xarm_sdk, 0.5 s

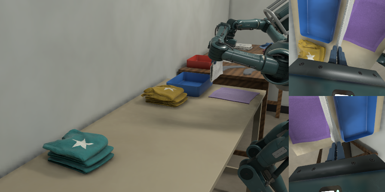R 440 -209 222, 22 6 -97, 97 0 22, 4. L 439 0 223, 23 -6 -97, -97 0 -23, 4. Base. Camera -108 2088 676, 41 -86 -30, -90 -44 0
right.set_servo_cartesian([439.8, -209.5, 222.0, 167.1, -3.1, 91.0])
right.set_gripper_position(32)
left.set_servo_cartesian([439.0, -0.4, 222.7, -166.5, -3.3, -90.6])
left.set_gripper_position(32)
base.move(0.0, 0.0, 0.0)

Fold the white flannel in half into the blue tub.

right.set_servo_cartesian([440.0, -209.8, 222.0, 166.9, -3.1, 90.9])
right.set_gripper_position(0)
left.set_servo_cartesian([439.1, 0.0, 222.7, -166.3, -3.2, -90.6])
left.set_gripper_position(0)
base.move(0.0, 0.3, 0.0)
